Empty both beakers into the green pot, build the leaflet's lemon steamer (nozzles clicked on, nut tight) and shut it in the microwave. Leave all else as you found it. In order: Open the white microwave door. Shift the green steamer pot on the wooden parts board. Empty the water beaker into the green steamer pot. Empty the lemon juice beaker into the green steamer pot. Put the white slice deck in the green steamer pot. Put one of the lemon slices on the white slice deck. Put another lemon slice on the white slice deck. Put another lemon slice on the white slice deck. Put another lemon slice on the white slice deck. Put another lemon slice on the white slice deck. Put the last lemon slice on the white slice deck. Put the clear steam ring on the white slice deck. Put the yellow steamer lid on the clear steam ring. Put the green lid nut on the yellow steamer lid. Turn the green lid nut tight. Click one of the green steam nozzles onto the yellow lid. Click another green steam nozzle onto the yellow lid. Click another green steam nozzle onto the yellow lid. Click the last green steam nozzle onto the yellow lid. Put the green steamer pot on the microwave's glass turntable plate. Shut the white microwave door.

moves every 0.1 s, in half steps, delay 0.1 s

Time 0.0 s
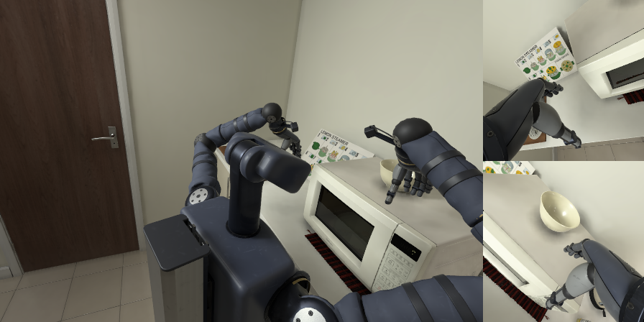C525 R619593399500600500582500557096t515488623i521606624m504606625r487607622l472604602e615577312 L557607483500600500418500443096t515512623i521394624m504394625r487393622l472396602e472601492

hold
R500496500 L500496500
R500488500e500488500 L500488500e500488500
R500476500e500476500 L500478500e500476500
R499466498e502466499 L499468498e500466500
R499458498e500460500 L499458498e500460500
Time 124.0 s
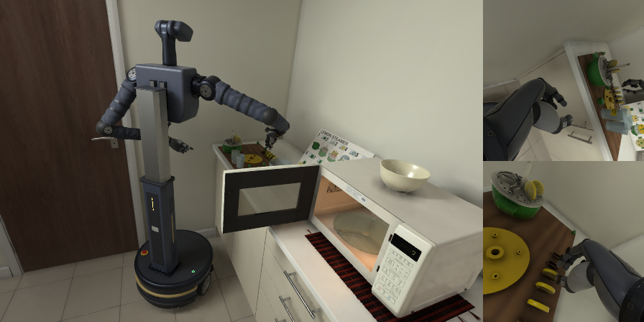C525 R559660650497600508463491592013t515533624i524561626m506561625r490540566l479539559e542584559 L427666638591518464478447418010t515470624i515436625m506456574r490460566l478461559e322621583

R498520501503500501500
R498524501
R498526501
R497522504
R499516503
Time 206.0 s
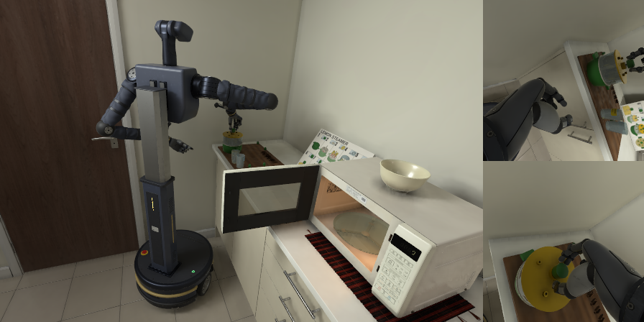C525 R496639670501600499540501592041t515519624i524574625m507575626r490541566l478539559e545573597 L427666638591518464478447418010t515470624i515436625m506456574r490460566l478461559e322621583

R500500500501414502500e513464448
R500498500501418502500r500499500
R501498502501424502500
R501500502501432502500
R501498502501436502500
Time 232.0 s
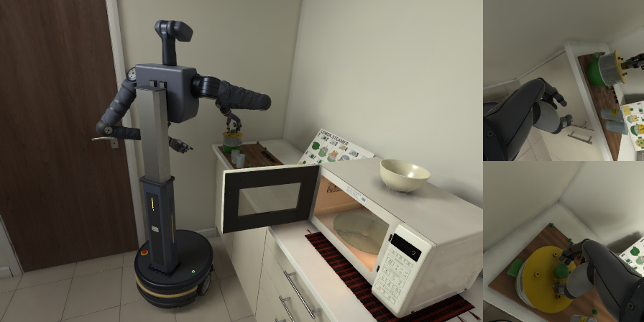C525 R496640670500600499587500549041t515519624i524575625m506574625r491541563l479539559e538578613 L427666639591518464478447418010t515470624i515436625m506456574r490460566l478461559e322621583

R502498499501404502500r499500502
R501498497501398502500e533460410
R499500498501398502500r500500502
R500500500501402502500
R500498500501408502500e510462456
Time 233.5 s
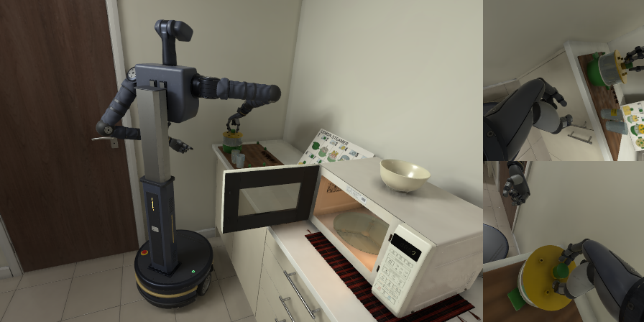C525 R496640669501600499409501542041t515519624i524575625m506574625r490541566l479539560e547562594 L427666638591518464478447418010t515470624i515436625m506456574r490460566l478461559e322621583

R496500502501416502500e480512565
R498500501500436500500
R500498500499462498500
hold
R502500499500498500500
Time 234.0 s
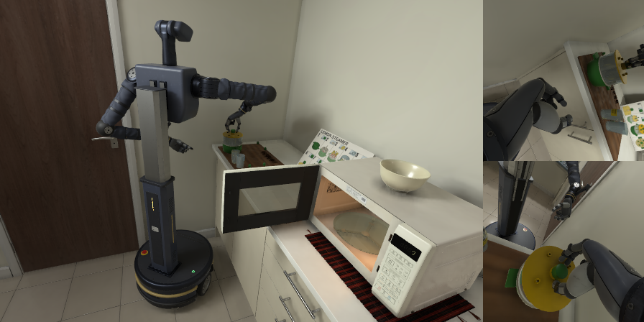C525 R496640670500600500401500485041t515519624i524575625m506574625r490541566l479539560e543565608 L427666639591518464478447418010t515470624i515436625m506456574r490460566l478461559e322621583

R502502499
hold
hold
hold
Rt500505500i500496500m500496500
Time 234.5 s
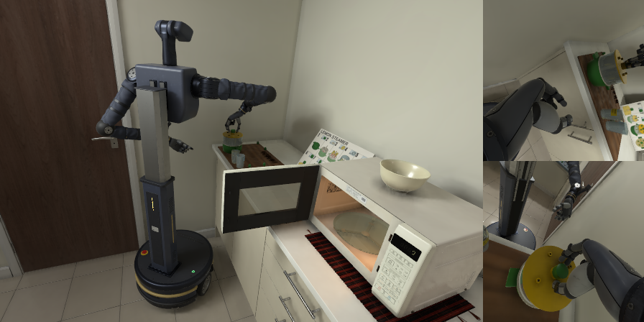C525 R496640670500600500401500485041t515519624i524575625m506574625r490541566l479539560e543565607 L427666639591518464478447418010t515470624i515436625m506456574r490460566l478461559e322621583

hold
Rt500505500i500495500m500496500
Rt500504500i500496500m500496500
Rt500504500i500496500m500496500
Rt500504500i500496500m500496500
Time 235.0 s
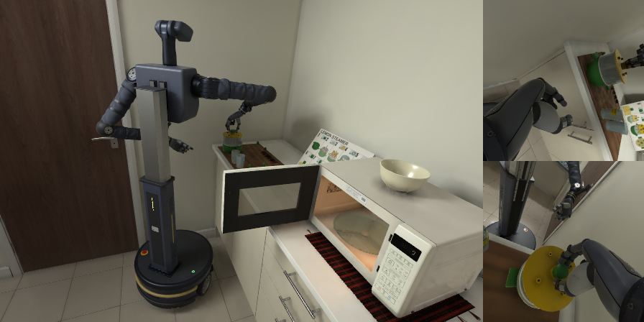C525 R496640670500600500401500485029t515525624i524569625m506569625r490541566l479539560e543565607 L427666638591518464478447418010t515470624i515436625m506456574r490460566l478461559e322621583

Rt500499500i500496500m500496500
Ri500495500m500501500
Rt500511497i499496499m500496498r500500499
Rt502526492i498490497m500489496r500500497l500500498
Rt503532488i498486495m499486494l501500497
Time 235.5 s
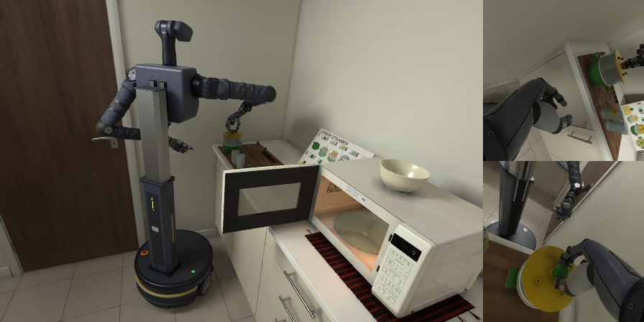C525 R496640670500600500401500485025t515526624i524565625m506567625r490541566l479539559e543565607 L427666638591518464478447418010t515470624i515436625m506456574r490460566l478461559e322621583

Rt502526492i498488496m499488496r500500497
R498498501500508500500t502526491i498487495m499487495r500500497l501501497
R498500501500526500500
R500502500500550500500t503527490i499486496m500486495r500500497l500500498
R501504497499572498500t503528490r499500497l500500498e518488445
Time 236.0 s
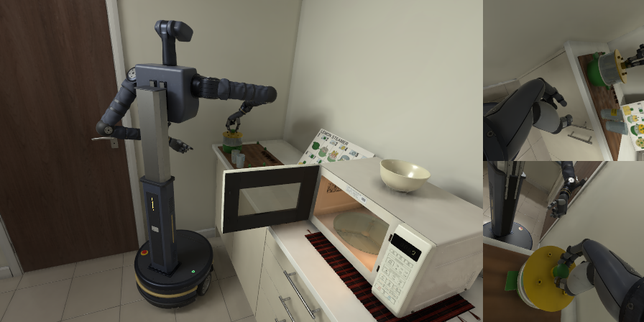C525 R496640670500600500400500499022t515528624i523565625m506566625r491541561l479540555e544565605 L427666639591518464478447418010t515470624i515436625m506456574r490460566l478461559e322621583

R501506497500580500500t503530488i498485495m500485494l500500498
R502508499500572500500t504533486i497484494m499483493r500501497l500501498
R502508499500560500500t506535485i497484494m499482492r500501498l500501498e509484466
R502508499500550500500t508535485m499481492r500501498e505482479
R503510501499546498500r500501499l500501499
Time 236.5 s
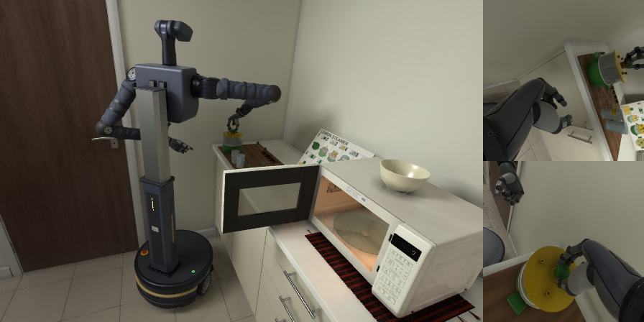C525 R496640669500600500419500558021t511529624i524563625m506567625r490541557l479540552e548562593 L427666638591518464478447418010t515470624i515436625m506456574r490460566l478461559e322621583

R503510501499546498500t511535485
R504508500499546498500
R504508500499546498500t514534485m500480491r499501499
R504508503499546498500
R503508501498546501500
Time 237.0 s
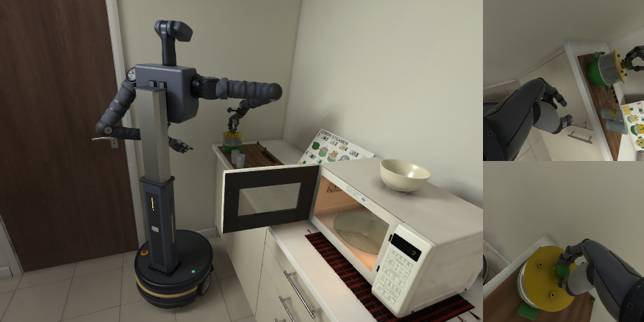C525 R496640670500600500453500588020t510530623i525563624m505567625r490542556l478541551e548559588 L427666638591518464478447418010t515470624i515436625m506456574r490460566l478461559e322621583

R504508500498546501500t514534485i496484494l500501500
R504508500499546498500
R504508500499546498500
R503508501499546498500
R503508501499546498500
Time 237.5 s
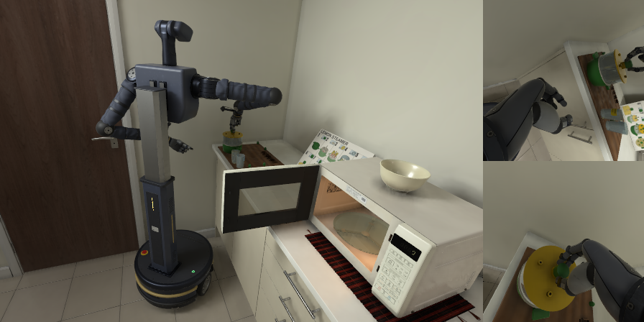C525 R496640670499600500488500599021t513530624i525564625m505566625r489543556l478542551e548564587 L427666638591518464478447418010t515470624i515436625m506456574r490460566l478461559e322621583

R503508501499546498500
R502508499499546498500e492516532
R502508499497546499500t511534484i496482493
R503508501497544499500
R503508501498534496500
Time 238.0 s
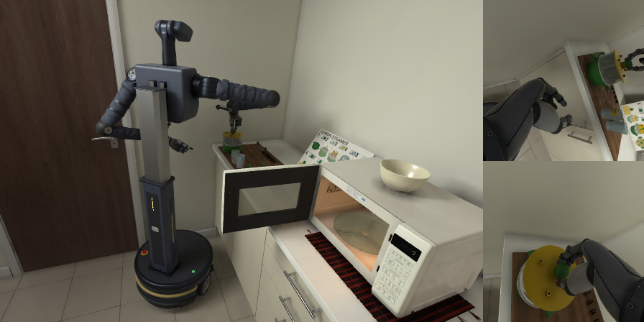C525 R496640670499600500529500596021t515530624i525564625m505566625r489543556l478542551e547568592 L427666638591518464478447418010t515470624i515436625m506456574r490460566l478461559e322621583

R502508499498524496500
hold
hold
Rt507530488i496483494m500485493
Rt503513497i498493498m500493498
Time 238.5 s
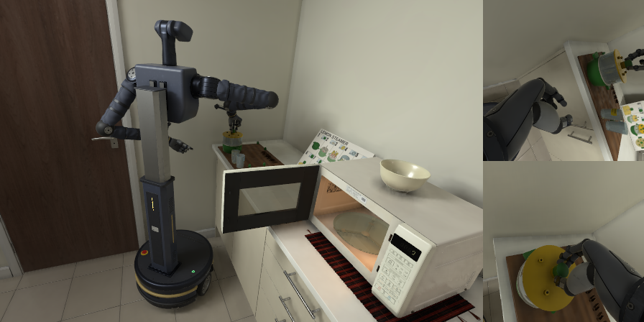C525 R496640670500600501542500591021t516529624i525565625m505565625r489543556l478542551e546571597 L427666638591518464478447418010t515470624i515436625m506456574r490460566l478461559e322621583

Rt500499500i500501500m500501500
Rt500498500i500502500m500502500
Rt501498500i500503500m500503500
Rt501497500i500504500m500504500
Rt500491500i499508500m501508500r500500503l501498502
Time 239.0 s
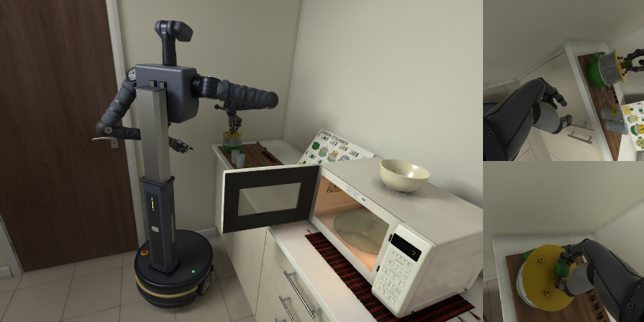C525 R496641670500600500543500590027t516526624i526568625m504568625r489543556l478542551e546571597 L427666639591518464478447418010t515470624i515436625m506456574r490460566l478461559e322621583

Rt499491500i499508500m501506500r500499504l500499503
Rt499495500i499504500m502503500r500498507l501498505
Ri499501500l500499503
Rm501500500r500501503
R500490500r500500502l500500502
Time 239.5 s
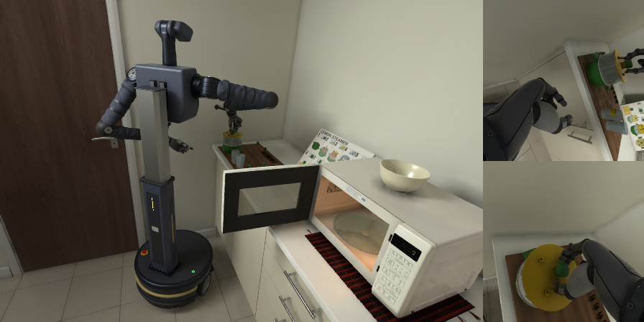C525 R496641670500600500543500590041t516518624i524575625m506574625r490541563l478540556e546571597 L427666638591518464478447418010t515470624i515436625m506456574r490460566l478461559e322621583

R500476500r500500502
R500456500t499500500r500499503
R503438501l501500502
R513446502500502500500e507472487
R529468507500504500500e507476483
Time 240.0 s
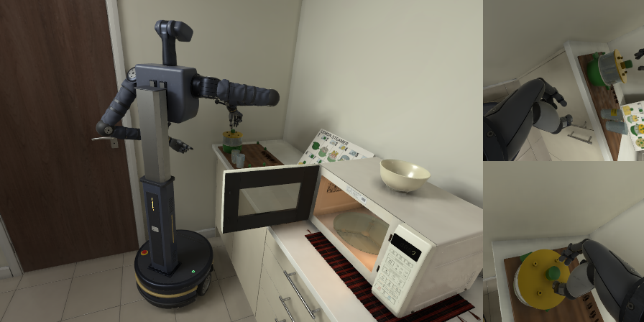C525 R497631670500600500543500590041t515518624i524575625m506574625r490541566l478540558e546568596 L427666638591518464478447418010t515470624i515436625m506456574r490460566l478461559e322621583

R552504513498506501500l500499501e506490477
R572534516500510500500e506500472
R585552518500512500500e504510473
R587556519500510500500e502512478
R587556519500510500500e501510486
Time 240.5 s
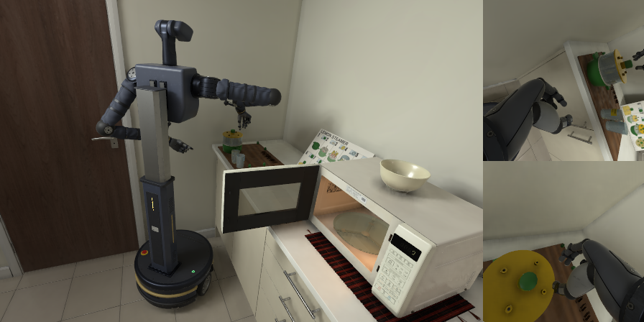C525 R514637674500600499550501587041t515518624i524575625m506574625r490540566l478539560e548566590 L427666638591518464478447418010t515470624i515436625m506456574r490460566l478461559e322621583

R585556518502510499500
R583558519502510499500
R583560519500510500500
R580560519500512500500
R580562519502512499500
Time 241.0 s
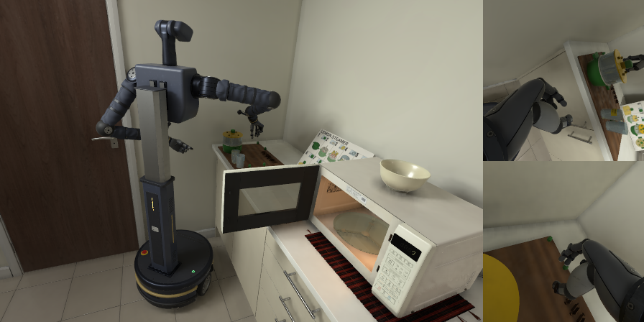C525 R539654679500600499559501581041t515518624i524575625m506574625r490540566l478539560e547571590 L427666638591518464478447418010t515470624i515436625m506456574r490460566l478461559e322621583

R577560518502510499500
R572556516502508499500e491520530
R555544514502506499500
R540530511502506499500
R520516503
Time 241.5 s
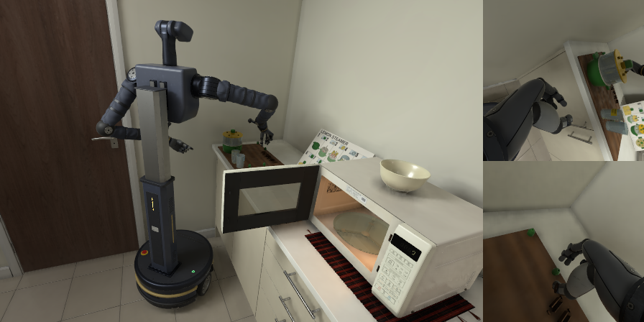C525 R555667683500600500564501577041t515518624i524575625m506574625r490540566l478539560e545575595 L427666639591518464478447418010t515470624i515436625m506456574r490460566l478461559e322621583

R505504502
hold
hold
Rt500502500i500499500m500498500
Rt500504500i500496500m500496500
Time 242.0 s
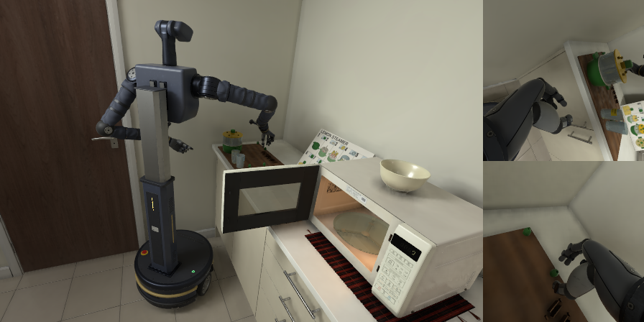C525 R557668683500600500565500576041t515519624i524575625m506574625r490540566l478539560e545576596 L427666638591518464478447418010t515470624i515436625m506456574r490460566l478461559e322621583

hold
Rt500504500i500496500m500496500
Rt500503500i500496500m500496500
Rt500503500i500496500m500496500
Rt500503500i500496500
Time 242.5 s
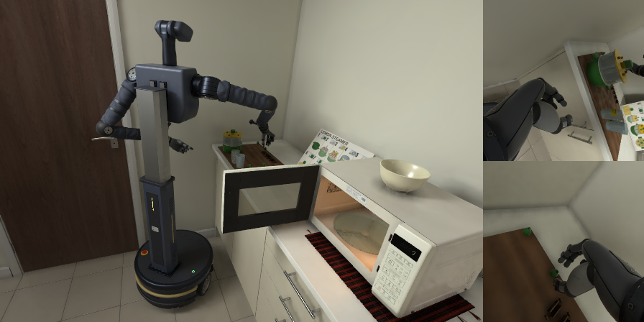C525 R557668683500600500565500576029t515524624i524568625m506568625r490540566l478539560e545576596 L427666638591518464478447418010t515470624i515436625m506456574r490460566l478461559e322621583

Rt500503500
Rt500506499i499498500m500498500r500500499l501500499
Rt500500501i500500501m500500501r501500500l501500500
Rt500504500i499498500m500498500r500500499
R500502500t500499500i500501500m500501500r500499500
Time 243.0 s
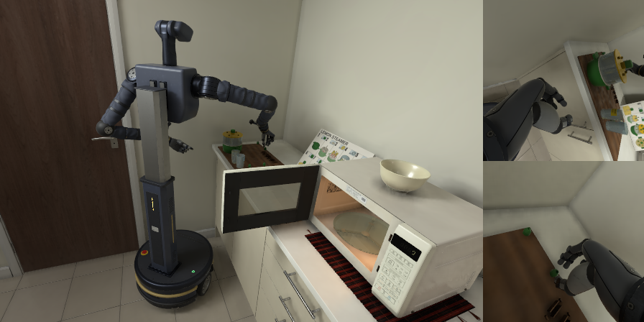C525 R557668683500600500565500576023t515528624i524566626m506566625r490540566l479539559e545576596 L427666638591518464478447418010t515470624i515436625m506456574r490460566l478461559e322621583

R500506500r499500500
R500512500t500498500
R498518501
R498520501
R498520501499500498500r501500500
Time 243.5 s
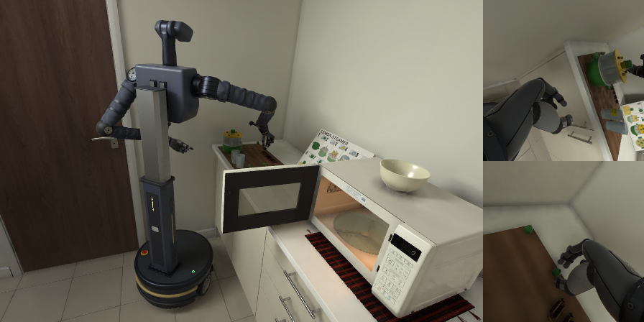C525 R557672683500600500565500576025t515527624i523567625m506567625r489540566l479539560e544578597 L427666638591518464478447418010t515470624i515436625m506456574r490460566l478461559e322621583

R498516501
R498510501
hold
hold
Rt500502500i500498500m500498500
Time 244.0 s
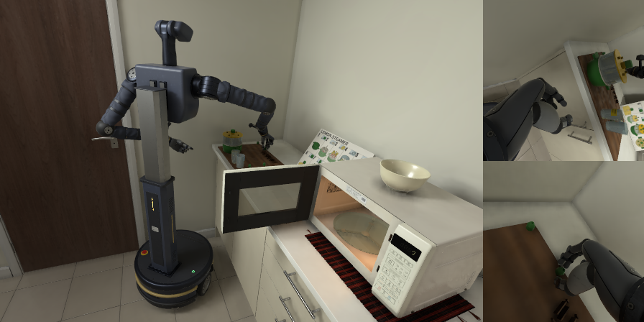C525 R557674683500600500565500576025t515527624i523567625m506567625r490540566l479539560e543580598 L427666638591518464478447418010t515470624i515436625m506456574r490460566l478461559e322621583

Rt500504500i500496500m500496500
Rt500504500i500496500m500496500
Rt500504500i500495500m500495500
Rt500503500i500495500m500495500
Rt500503500i500495500m500495500
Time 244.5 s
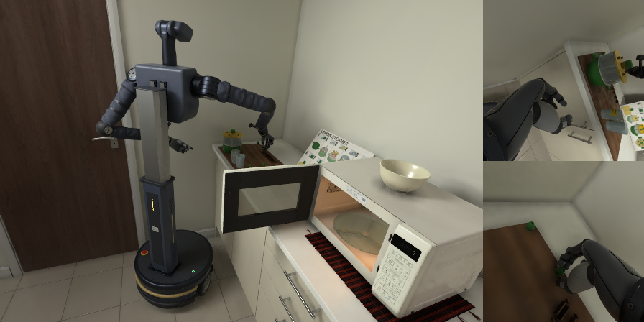C525 R557674683500600500565500576015t515531624i524562625m506561625r490540566l479539560e543580598 L427666638591518464478447418010t515470624i515436625m506456574r490460566l478461559e322621583

Rt500501500
Rt500506498i500498499m500498499r500500499l500500499
Rt501514496i499495498m500496498r500500497l500500498
Rt502520493i498492497m499493496l501500497
Ri498492497m499492496r500500497
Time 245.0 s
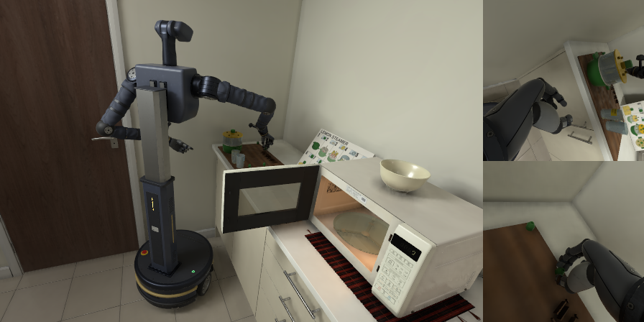C525 R557674683500600500565500576010t515534624i524559625m506559625r491540564l479539558e543580598 L427666638591518464478447418010t515470624i515436625m506456574r490460566l478461559e322621583

R500494500i498490497m499491496r500500497l501501497
R498484501
R490464498r499500497l500500498
R478446496r499500497l500500498
R461432496e513466477
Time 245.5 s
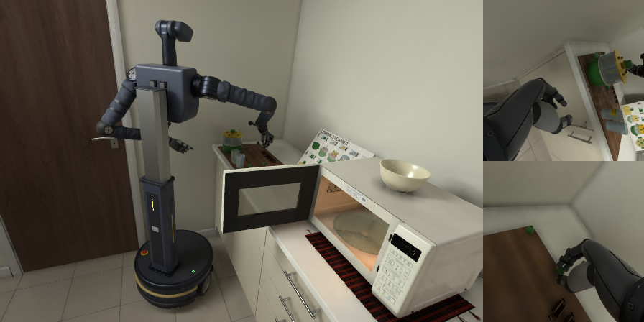C525 R554667683501600500565500576008t515535624i523559625m505558625r490540560l479539554e545576596 L427666639591518464478447418010t515470624i515436625m506456574r490460566l478461559e322621583

R445426495r500501497l500501498e511464483
R437422493
R434422492
R434422492t501517494i498490496r500501499l500501499
R435422494
